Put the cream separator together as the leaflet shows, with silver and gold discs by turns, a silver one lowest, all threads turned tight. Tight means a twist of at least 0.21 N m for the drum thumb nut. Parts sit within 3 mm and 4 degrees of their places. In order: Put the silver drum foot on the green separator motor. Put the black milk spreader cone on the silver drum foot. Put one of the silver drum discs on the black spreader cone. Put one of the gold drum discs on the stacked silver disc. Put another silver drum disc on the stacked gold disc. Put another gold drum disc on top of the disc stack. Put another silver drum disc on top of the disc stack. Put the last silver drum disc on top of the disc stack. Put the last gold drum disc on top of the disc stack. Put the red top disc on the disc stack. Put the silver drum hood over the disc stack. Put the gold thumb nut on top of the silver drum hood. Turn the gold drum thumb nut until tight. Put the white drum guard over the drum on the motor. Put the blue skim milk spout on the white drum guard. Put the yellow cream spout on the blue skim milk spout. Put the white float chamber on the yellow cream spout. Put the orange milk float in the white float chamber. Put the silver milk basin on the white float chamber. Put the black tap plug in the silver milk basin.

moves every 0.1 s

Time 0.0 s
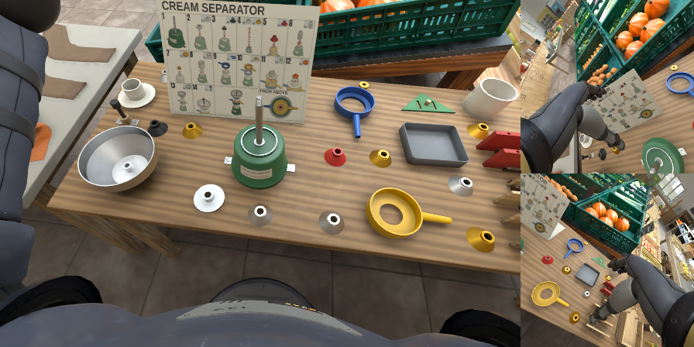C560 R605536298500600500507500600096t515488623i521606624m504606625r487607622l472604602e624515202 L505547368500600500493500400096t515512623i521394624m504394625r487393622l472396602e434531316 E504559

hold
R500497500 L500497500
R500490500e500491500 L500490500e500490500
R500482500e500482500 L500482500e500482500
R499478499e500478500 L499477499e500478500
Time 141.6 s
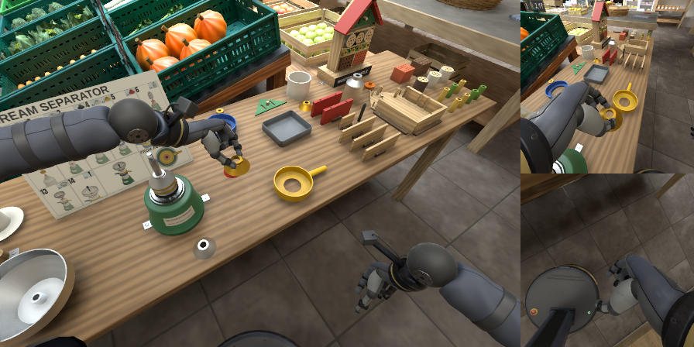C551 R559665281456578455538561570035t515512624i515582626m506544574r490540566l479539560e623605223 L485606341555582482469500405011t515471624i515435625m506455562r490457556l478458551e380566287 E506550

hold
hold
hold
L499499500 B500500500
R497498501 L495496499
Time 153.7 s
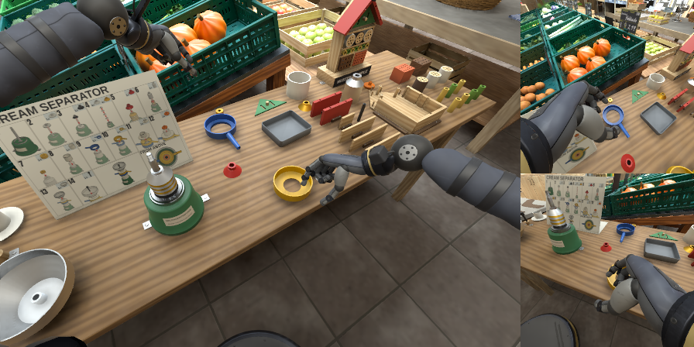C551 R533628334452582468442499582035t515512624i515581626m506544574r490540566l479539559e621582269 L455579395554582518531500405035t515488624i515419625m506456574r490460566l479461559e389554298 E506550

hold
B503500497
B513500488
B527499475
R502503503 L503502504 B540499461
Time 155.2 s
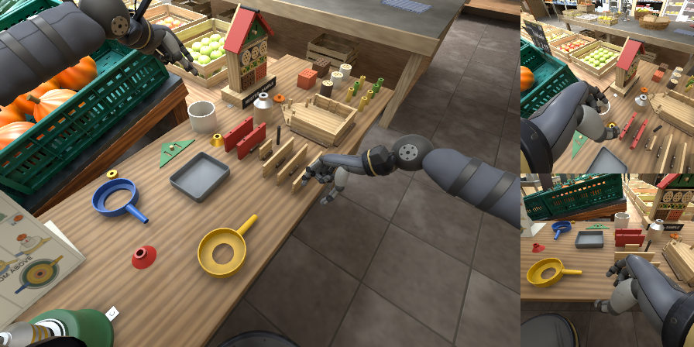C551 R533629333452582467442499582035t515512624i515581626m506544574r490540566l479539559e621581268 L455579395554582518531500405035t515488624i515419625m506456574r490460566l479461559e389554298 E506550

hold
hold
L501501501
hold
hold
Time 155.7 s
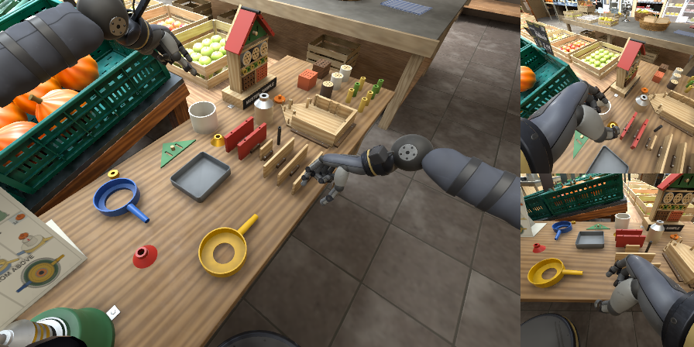C551 R533628333452582468442499582035t515512624i515581626m506544574r490540566l479539559e621582269 L455579395554582518531500405035t515488624i515419625m506456574r490460566l479461559e389554298 E506550

hold
hold
E512500
E538500
E572500
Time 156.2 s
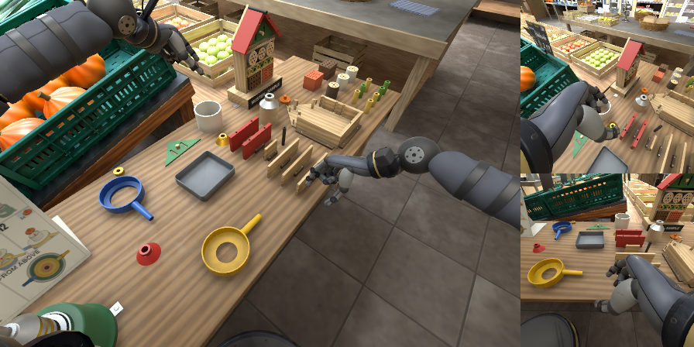C551 R538628332451582470446499584035t515512624i515581626m506544574r490540566l479539559e623582263 L463579397555582516527500404035t515488624i515419625m506456574r490460566l479461559e393554304 E508550

E603500
E622500
E625500
E611500
E580500
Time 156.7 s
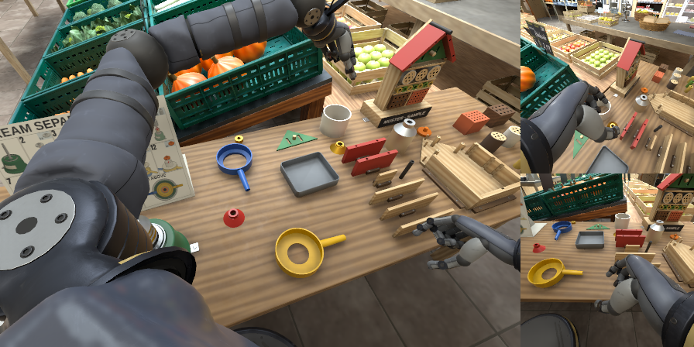C551 R591628292442582503503499600035t515512624i515581626m506544574r490540566l479539559e623582188 L565579388554582482468500405035t515488624i515419625m506456574r490460566l479461559e455554350 E543550

hold
hold
hold
hold
hold
hold
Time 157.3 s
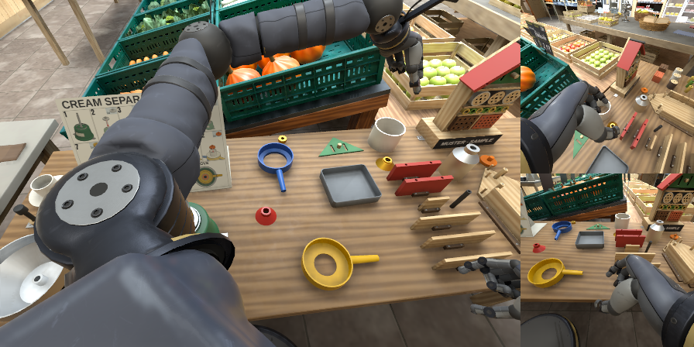C551 R600628277444582512518499598035t515512624i515581626m506544574r490540566l479539559e615582169 L590579376551582474454500411035t515488624i515419625m506456574r490460566l479461559e475554355 E552550

hold
L501505501
L502512502500499500500
L504524503500496500500
L506535505500492500500
L509543506500488500500
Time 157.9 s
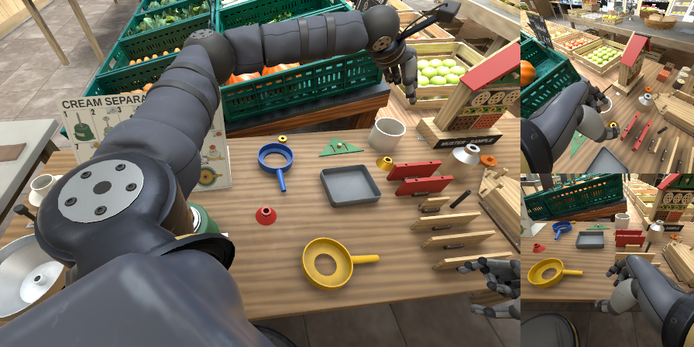C551 R600628277444582512518499598035t515512624i515581626m506544574r490540566l479539559e616582169 L592588378552582477459500409035t515488624i515419625m506456574r490460566l479461559e476558355 E552550

L510547507500486500500
L511550506500485500500e518518496
L512550507500483500500e522519494
L513548507500483500500e527521492
L513548506500484500500e527525489
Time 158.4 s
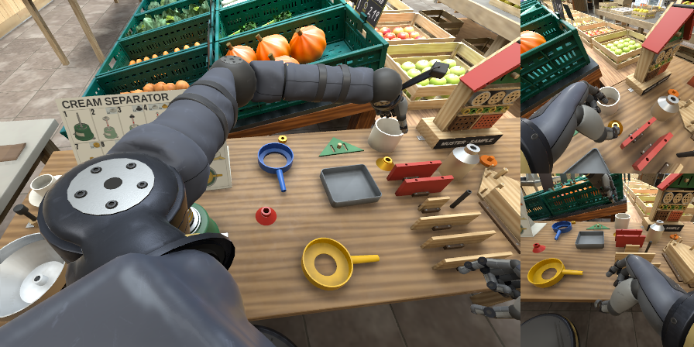C551 R600628277444582511518499598035t515512624i515581626m506544574r490540566l479539559e616582169 L598614382556582492487500401035t515488624i515419625m506456574r490460566l479461559e487568353 E552550

L514548506501485499500e529526486
L514548506501486499500e532523484
L512545505500489500500
L509538504500493500500
L504527502
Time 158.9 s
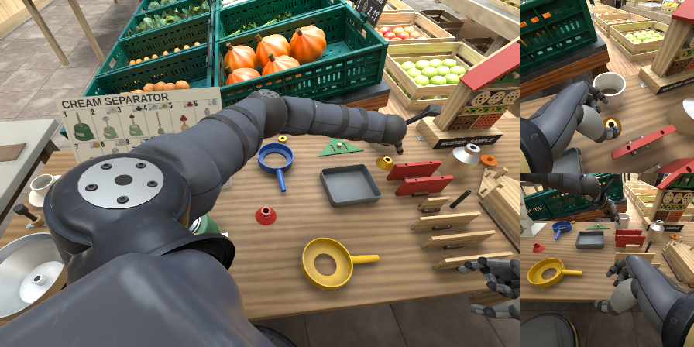C551 R600628277444582512518499598035t515512624i515581626m506544574r490540566l479539559e615582169 L605639385557582505508500400035t515488624i515419625m506456574r490460566l479461559e502581345 E552550

L501516500
L500507500
hold
L500500500
hold
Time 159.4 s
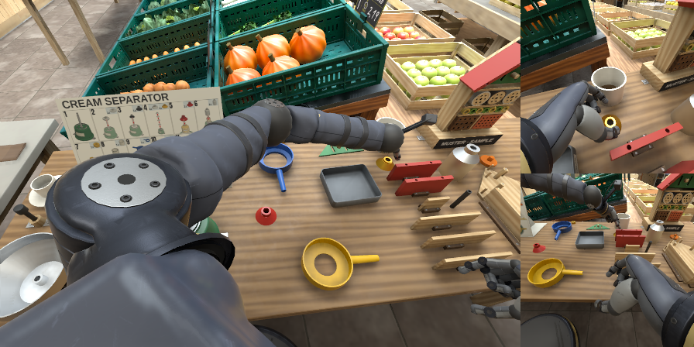C551 R600628277444582512518499598035t515512624i515581626m506544574r490540566l479539559e615582169 L605643386557582505509500400035t515488624i515419625m506456574r490460566l479461559e503583343 E552550

hold
hold
L499499500
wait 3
L500504500t500495500i500505500
L500510500
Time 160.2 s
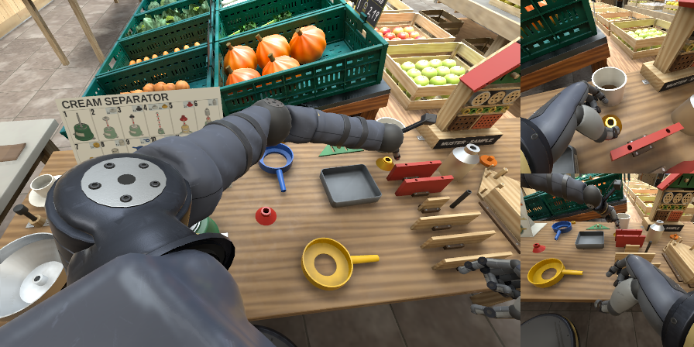C551 R600628277444582512518499598035t515512624i515581626m506544574r490540566l479539559e616582169 L605643386557582505509500400034t515487624i515420625m506456574r490460566l479461559e503583343 E552550

L500519500t500495500i500505500
L500524500t500496500i500505500
L500521500t500496500i500505500
L500514499i500504500
L499506500t500496500i500504500
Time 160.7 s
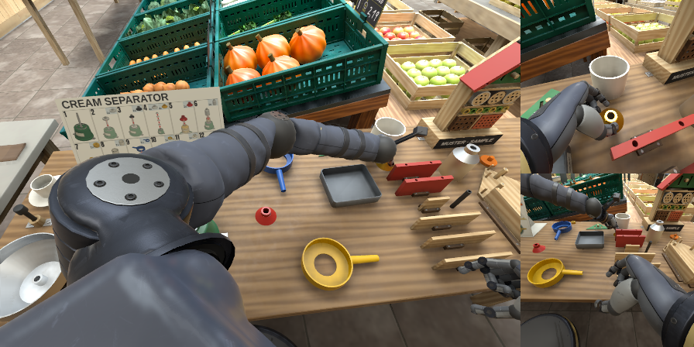C551 R600628277444582512518499598035t515512624i515581626m506544574r490540566l479539559e615582169 L605653386557582505509500400023t515480624i515428625m506456574r490460566l479461559e506589339 E552550

Lt500496500i500504500
Lt500496500i500504500
Lt500496500i500504500
Lt500496500i500504500
Lt499496500i500505500
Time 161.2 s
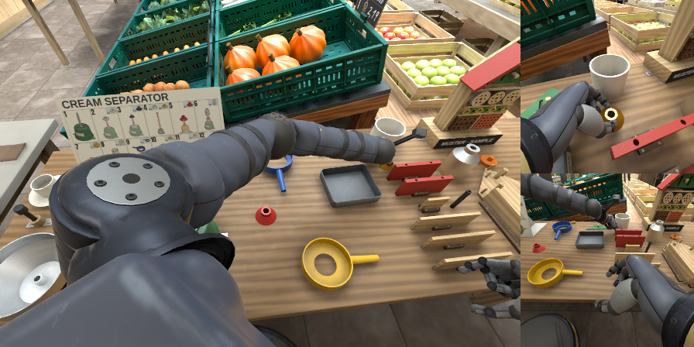C551 R600628277444582512518499598035t515512624i515581626m506544574r490540566l479539559e615582169 L605654386557582505509500400015t516475624i515433625m506456574r490460566l479461559e506589339 E552550

Lt499496500i500505500
Lt499500500i500501500
Lt501495499i501504499m500500499r500500499
Lt501491497i501509497m500500497r500500497l500500497
Lt501488497i501511497
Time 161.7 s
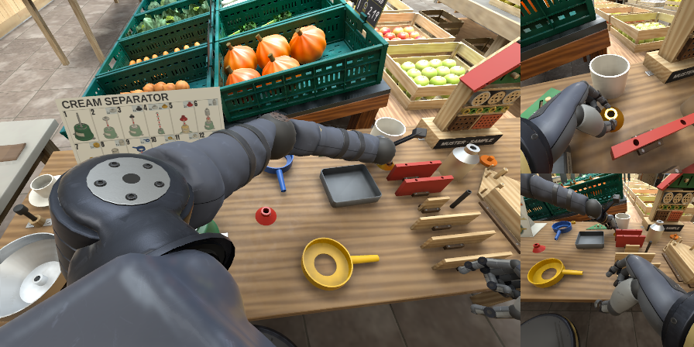C551 R600628277444582512518499598035t515512624i515581626m506544574r490540566l479539559e615582169 L605654386557582505509500400012t515473624i515436625m506456573r490460565l479461559e506589339 E552550

Lm500500497r500500497l501500497
Li502511497m500500497r500500497l501499498
Lm500500497l501499498
L500499500m500500497r500500497l500500498
L500493500500501501500t501489497m500500497l500500498
L500485500500502501500m500500497r500499497l500500498e495488507
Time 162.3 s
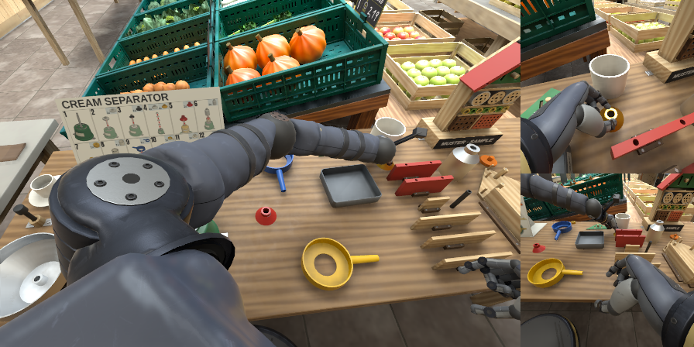C551 R600628277444582512518499598035t515512624i515581626m506544574r490540566l479539559e615582169 L605653386557582505508500400011t515472624i516436625m507456567r490460560l479460554e505588340 E552550

L498471498500506500500e486482515
L494458496499509500500m500500497r500499498l500499498e476478520
L488452490499513500500e467474523
L483451484500515500500e462473522
L478454479500517500500m500499499r500499499l500499499e458475519
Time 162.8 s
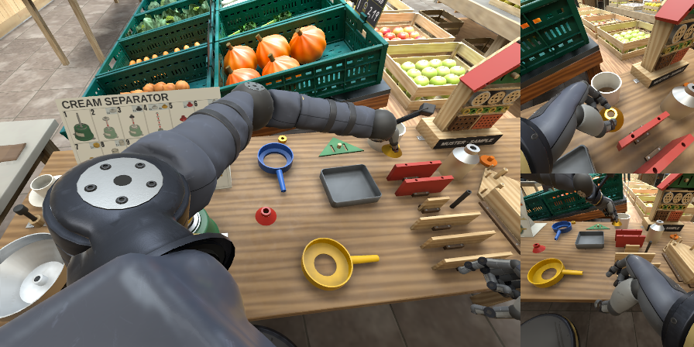C551 R600628277444582512518499598035t515512624i515581626m506544574r490540566l479539559e615582169 L600632381557582494490500401011t515472624i516436625m507456563r490459557l478459551e492576350 E552550

L476457474499518500500e457477515
L474461470499519500500e458476512
L473463468500519500500t502489498r499498499
L473464467500518500500
L474464466499518500500
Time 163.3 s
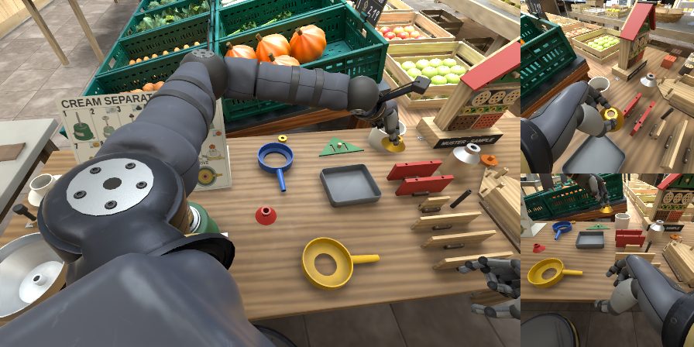C551 R600628277444582512518499598035t515512624i515581626m506544574r490540566l479539559e616581169 L586610365552582477458501409011t516472624i516436625m507455563r490457556l478458551e470564355 E552550

L476463465499518500500
L478463465500517500500
L480465467500515500500
L483468470499512501500e484486499
L488476478499507501500e490489499
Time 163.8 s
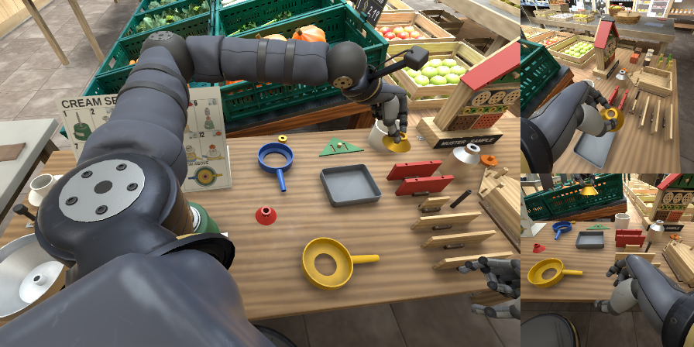C551 R600628277444582512518499598035t515512624i515581626m506544574r490540566l479539559e616582169 L575592346543582463435500424011t516472624i516436625m507455563r489457556l478458551e457557355 E552550

L493485486e494493499
L497494493
L500498498500501500500
hold
hold
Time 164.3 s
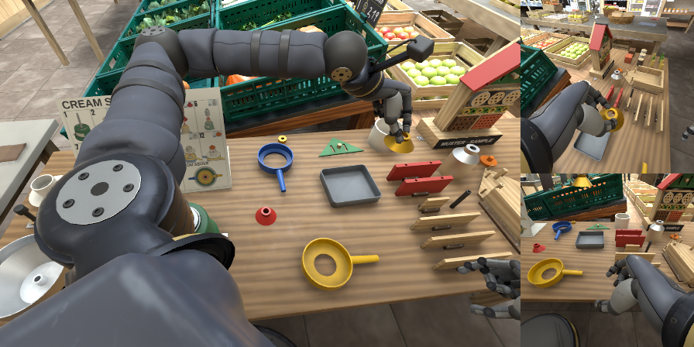C551 R600628277444582511518499598035t515512624i515581626m506544574r490540566l479539559e615582169 L573588342542582462433500426011t516472624i516436625m507455563r489457556l478458551e456556355 E552550

hold
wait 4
B500500502
B500500508
B500500516
B500500525
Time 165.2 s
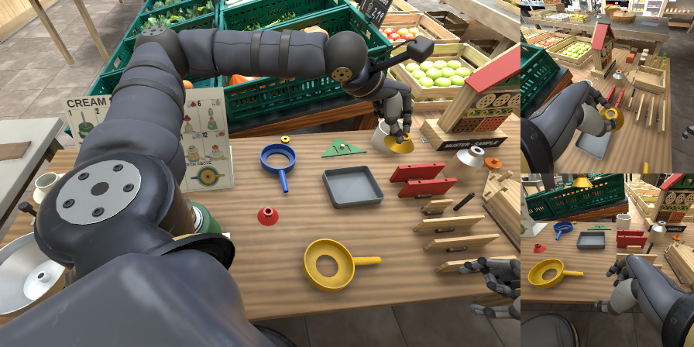C551 R600628277444582512518499598035t515512624i515581626m506544574r490540566l479539559e615582169 L573588343542582462433500426011t516472624i516436625m507455563r489457556l478458551e456556355 E552550

R499500501 B500500533
R499500501 B500500541
L499500501 B500500548
B500500555
R499500501 B500500561
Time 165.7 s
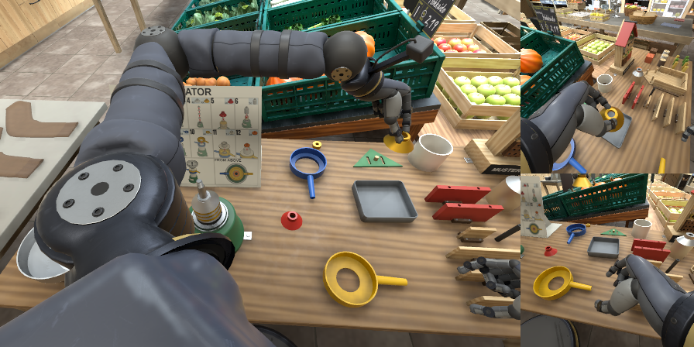C551 R600629277444582512518499598035t515512624i515581626m506544574r490540566l479539559e615582169 L573588343542582462433500426011t516472624i516436625m507455563r489457556l478458551e455556355 E552550

B500500566
L498500500 B501500570
B501500575
Lt500489497 B501500579
R499499500 L500499500500499500500 B501500581
